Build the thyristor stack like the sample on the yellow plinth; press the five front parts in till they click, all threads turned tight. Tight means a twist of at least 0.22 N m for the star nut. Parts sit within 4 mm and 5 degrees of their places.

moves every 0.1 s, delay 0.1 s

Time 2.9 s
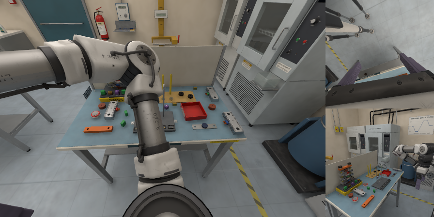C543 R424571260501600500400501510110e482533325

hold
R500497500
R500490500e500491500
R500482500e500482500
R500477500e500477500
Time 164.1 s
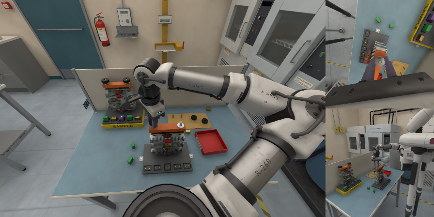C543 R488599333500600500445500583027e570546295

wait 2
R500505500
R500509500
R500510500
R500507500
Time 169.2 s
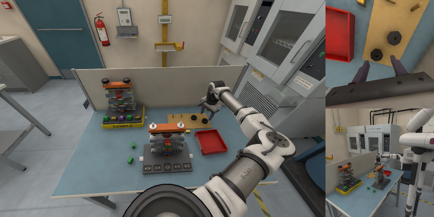C543 R570650386500600500445500583060e577583296

R500509492500499500500
R500513493
R500514496
R500514498
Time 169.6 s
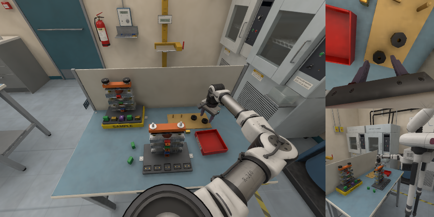C543 R570654384500600500444500583060e578585294

R500513499
R500512500
R500510501
R500506500
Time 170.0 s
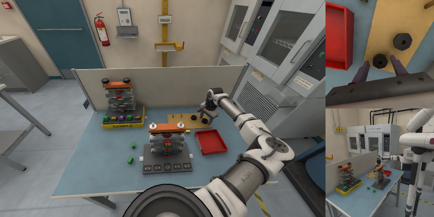C543 R570659384500600500444500583060e578588294

R500502500
hold
hold
R500500500500500500467
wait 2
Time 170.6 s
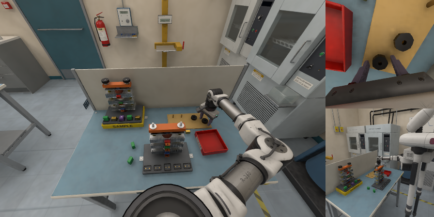C543 R570660384500600500444500583060e578588294

hold
hold
hold
R500498500
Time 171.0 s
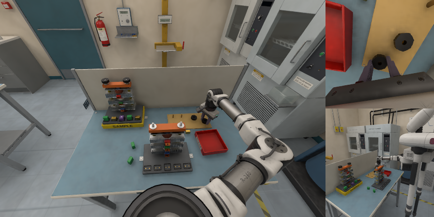C543 R570660384500600500444500583036e578588294

R500489500
R499477499
R496461497500498500500
R493449493500495500500
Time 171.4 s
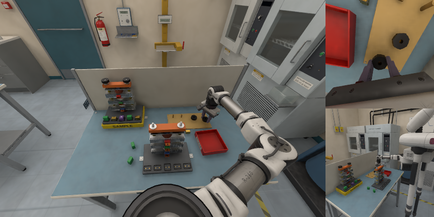C543 R570654383500600500444500583036e578586294

R487444487500490500500
R480446482500485500500e506475488
R472451475499480499500e506478485
R466457470499476499500
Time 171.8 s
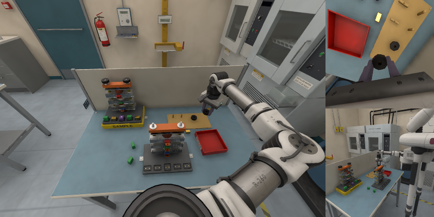C543 R563630378500600501431499572036e581575289

R462464466499473500500
R459468464499470500500
R458470462499469500500
R458471462499469500500
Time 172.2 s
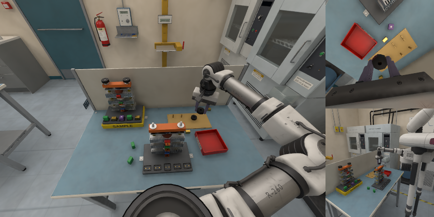C543 R547614364501600501408500538036e583567281

R458471462498469500500
R458471463498470500500e498480494
R460472465499471500500e496473493
R464474468499474501500e496479495
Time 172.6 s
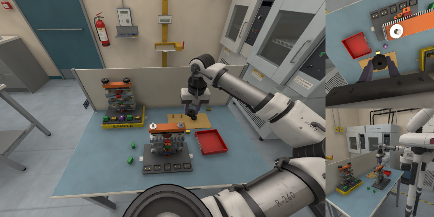C544 R530601348501600500400501495036e583560277

R473481476499480501500
R482488485499487501500
R491494493500493500500
hold
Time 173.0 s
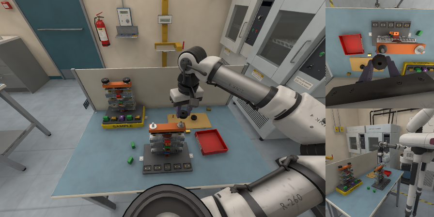C543 R520594339500600500405500469036e582554276

hold
R500500500
hold
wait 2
R499502495499500501500
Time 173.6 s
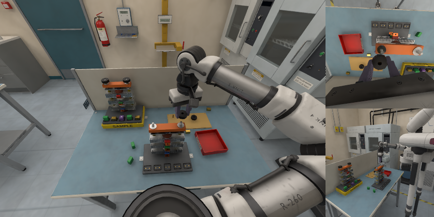C543 R520593339500600500405500468036e582554276

R498503490
R497503489499500501500
R497503490
R499504494499500500500
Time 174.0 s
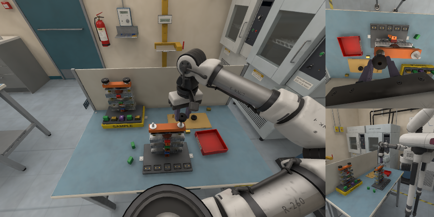C543 R519595335499600499405499468036e583555275

R500506498
R500507499
R500506500
R500503500
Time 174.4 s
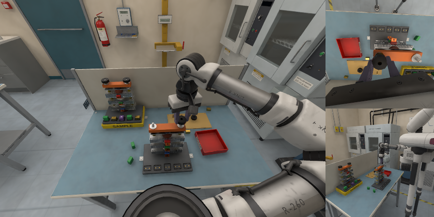C543 R518597334499600499405499468036e583556274

R500501500
hold
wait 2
R500502500
R500505500
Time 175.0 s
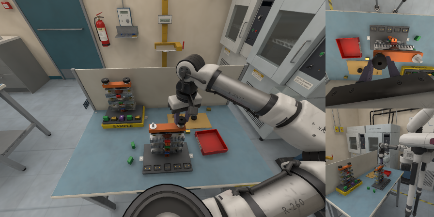C543 R518598334499600499405499468036e583556274

R500506500
R500506500
R500504500500502500500
R500503500500508500500
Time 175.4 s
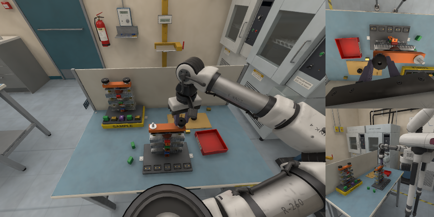C543 R518600334499600499405499469036e584557274

R500503500499527500500
R500503500499546500500e497478490
R500503500499556500500
R500503500499558500500e496483493
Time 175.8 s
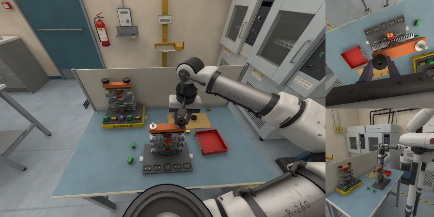C543 R518600334499600499401499515036e583553272

R500503500499558500500e497490496
R500503500499558500500e500500500
R500503500499559500500e500500500
R500503500499559500500e501502501
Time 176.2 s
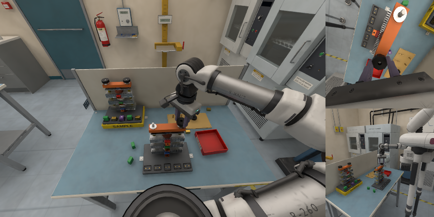C543 R518600334499600499446500584036e582547270

R500503500499558501500e500502501
R500503500499555501500e500502501
R500503499499543501500
R500503499499529501500e499498499
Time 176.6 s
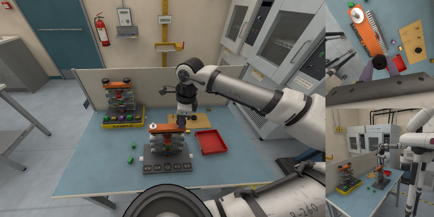C543 R518600334500600500523501597036e582547270

R500503499499521501500e502508503
R500503500499519501500e503510504
R500503499499519501500
R500503499499522501500
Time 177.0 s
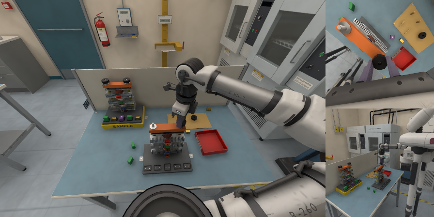C543 R518600334500600500552501585036e582548270

R500503499499535501500e500502500
R500503499499550501500e501504501
R500503499499557501500e501503500
R500503499499558501500e501503500
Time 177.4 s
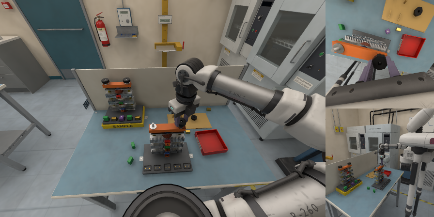C543 R518600334500600500590500543036e581547270

R500503499499558501500e499500500
R500502499499555501500e501505502
R500502499499542501500e502506502
R500502499499529501500
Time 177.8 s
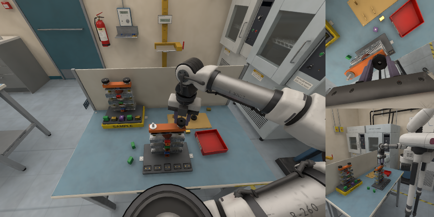C543 R519600334500600499594500465036e581547270

R500502499499522501500
R500502499499520501500e500500499
R500502499499519501500e503510503
R500502499499522501500
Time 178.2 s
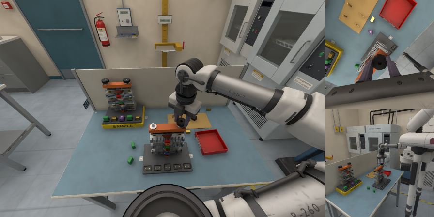C543 R519600334500600499578499437036e581546270

R500502499499535501500e500501499
R500502499499549501500e501502499
R500502499499556501500e502506501
R500502499499555501500e500500499
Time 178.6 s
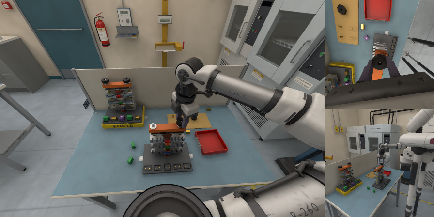C543 R519600334500600499532499405036e581547270

R500502500499540501500
R500502500500523501500
R500502500500514501500
R500502499500512501500
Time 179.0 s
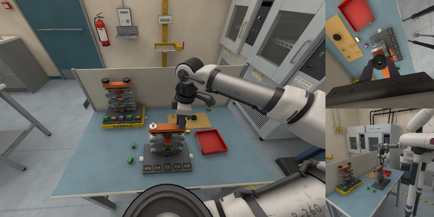C543 R519600334500600499483499402036e581544269

R500502499500512501500
R500502500500511501500
R500502500500507501500
hold
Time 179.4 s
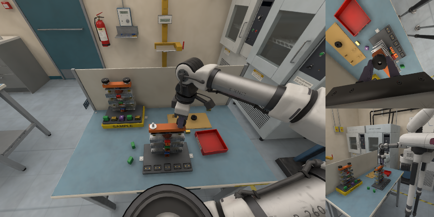C543 R518600334500600499467499406036e580542268

hold
R500500500500500500500
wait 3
R500501500500498501514
R500502500500492501500
R500502500500473501500
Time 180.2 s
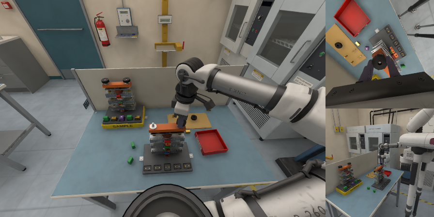C543 R518600334499600499467499405036e580541268

R500501500500454501500
R500500500501445500500
R500500500501443500500e507529511
R500500500501443500500
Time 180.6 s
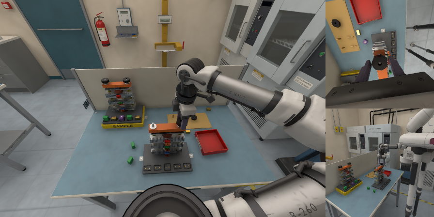C543 R519600334499600499524499403050e582549270

R500500500500443500500e503516507
R499500500500443500500e501506504
R499500500500443500500e500497500
R500500500501443500500e501502500
